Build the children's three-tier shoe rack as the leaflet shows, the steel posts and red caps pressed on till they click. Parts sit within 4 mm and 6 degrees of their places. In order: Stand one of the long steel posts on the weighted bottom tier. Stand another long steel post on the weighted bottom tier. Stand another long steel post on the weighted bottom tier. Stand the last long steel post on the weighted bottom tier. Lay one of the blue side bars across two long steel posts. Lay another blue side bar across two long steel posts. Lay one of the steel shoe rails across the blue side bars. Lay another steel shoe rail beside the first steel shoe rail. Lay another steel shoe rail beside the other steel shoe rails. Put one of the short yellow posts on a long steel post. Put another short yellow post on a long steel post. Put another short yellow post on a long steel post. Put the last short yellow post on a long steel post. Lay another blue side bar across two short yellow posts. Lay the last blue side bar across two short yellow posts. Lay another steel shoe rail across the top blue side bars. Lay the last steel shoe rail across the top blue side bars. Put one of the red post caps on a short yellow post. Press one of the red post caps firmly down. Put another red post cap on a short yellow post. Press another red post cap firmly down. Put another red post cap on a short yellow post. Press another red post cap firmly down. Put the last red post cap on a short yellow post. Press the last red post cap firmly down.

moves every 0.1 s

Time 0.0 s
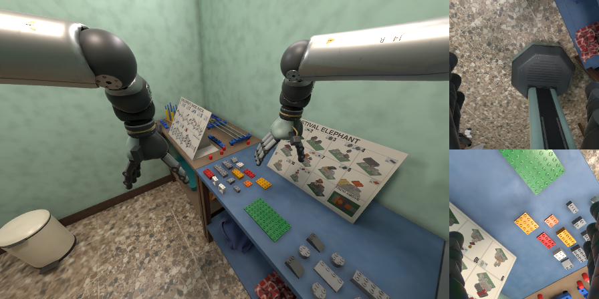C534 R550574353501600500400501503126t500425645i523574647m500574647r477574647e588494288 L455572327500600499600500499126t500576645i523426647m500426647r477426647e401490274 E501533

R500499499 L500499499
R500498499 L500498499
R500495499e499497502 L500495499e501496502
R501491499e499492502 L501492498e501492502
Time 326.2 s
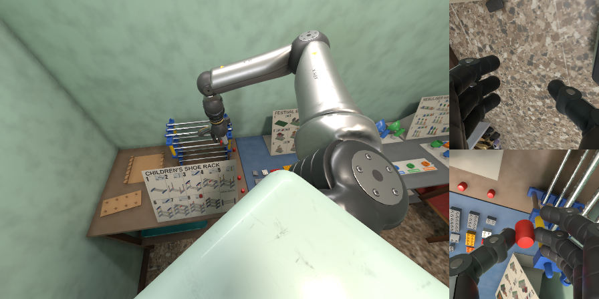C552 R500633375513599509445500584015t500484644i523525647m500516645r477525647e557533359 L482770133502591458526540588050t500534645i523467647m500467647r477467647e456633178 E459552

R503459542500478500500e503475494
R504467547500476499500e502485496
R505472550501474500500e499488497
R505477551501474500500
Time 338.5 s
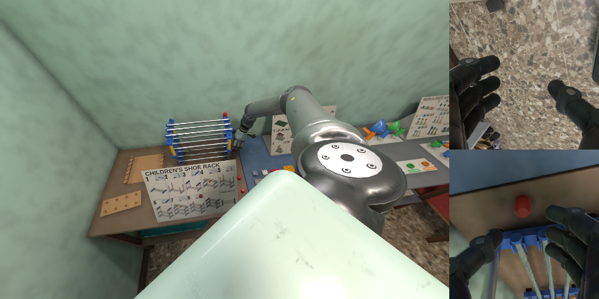C552 R521689413472596500501500400044t500469645i523530647m500530646r477530647e560569357 L482770133502591458526540588050t500534645i523467647m500467647r477467647e456633177 E459552

R501513500t500510498i500494499m500495499r500495499
R501516499t500502500i500498500m500497500r500498500
R500516498t500507498i500496499m500496499r500496499
R500514499t500497500i500501500m500500501r500500501
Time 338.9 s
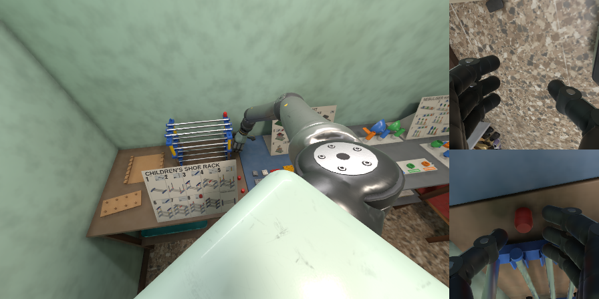C552 R521695413472596499502500400036t500474644i523526646m500527646r477527646e556575356 L482770133502591458526540588050t500534645i523467647m500467647r477467647e456633177 E459552

R500510499r500501500
R500506499t500496501m500501500
R500502499t500498501
hold
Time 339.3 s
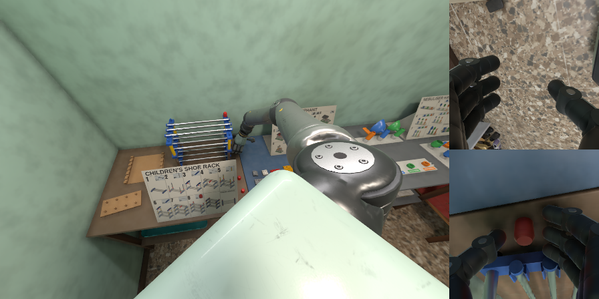C552 R521700413472596499502500400038t500471645i523527646m500527647r477527646e553579355 L482770133502591458526540588050t500534645i523467647m500467647r477467647e456633177 E459552

R500499499
hold
Rt500509500i500498500m500491500r500497500
Rt500511500i500496500m500484496
Rm500482494
Ri500496501m500483493
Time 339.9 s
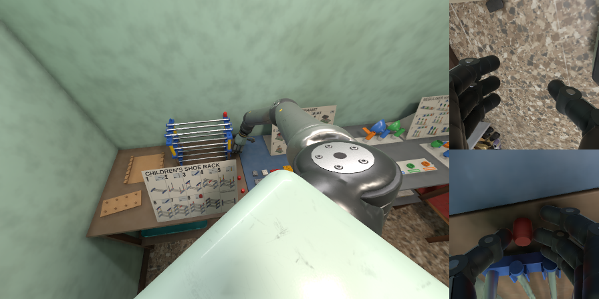C552 R521700413472596500501500400019t500479645i523524646m500515644r477525646e553579355 L482770133502591458526540588050t500534645i523467647m500467647r477467647e456633177 E459552

Rt500505500m500483492
Rt500508499m500484492
Rt500513497i500500501m500484491
Rt500518494i500502499m500484491
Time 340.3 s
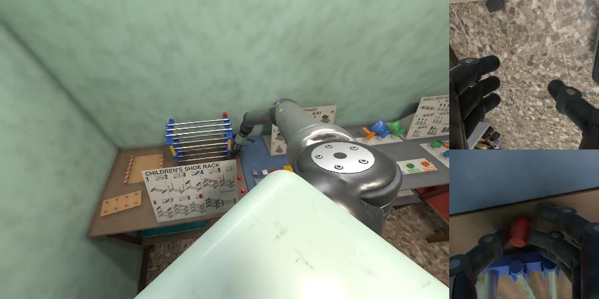C552 R521700413472596499501500400016t500477647i523523647m500510641r477524646e553579355 L482770133502591458526540588050t500534645i523467647m500467647r477467647e456633178 E459552

Rt500522492i500504499
Rt500526489i500505498
hold
hold
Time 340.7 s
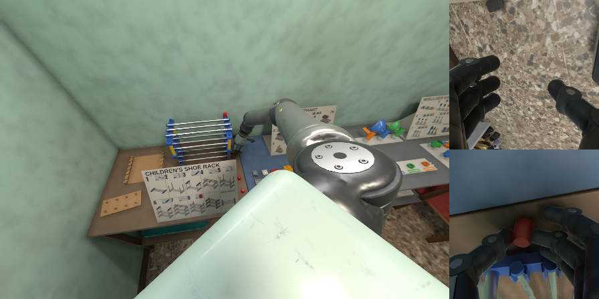C552 R521700413472596499502500400015t500482645i523527646m500515642r477524646e553579355 L482770133502591458526540588050t500534645i523467647m500467647r477467647e456633177 E459552

hold
R501494498
R503490497
R508491495
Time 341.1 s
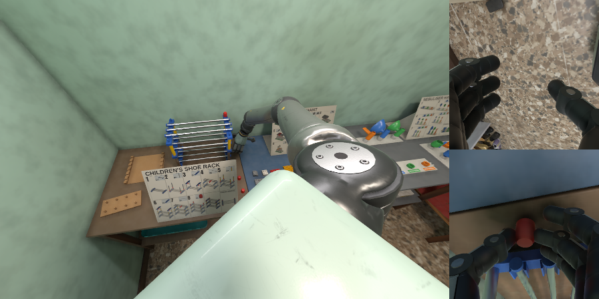C552 R522698413472596500501500400015t500484645i523528645m500516643r477524646e556577356 L482770133502591458526540588050t500534645i523467647m500467647r477467647e456633177 E459552

R512493492
R510490494
R504485496500501500500
R501479498
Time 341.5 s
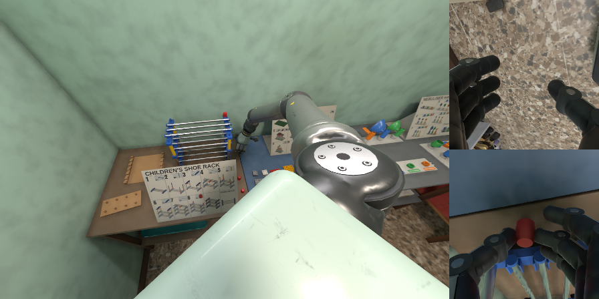C552 R525695411472596500501500400015t500484645i523528645m500516643r477524646e562572356 L481770133502591458526540588050t500534645i523467647m500467647r477467647e456633177 E459552

R500472499500502500500
R500464499500503500500
R500455499499504500500
R500447499499505500500
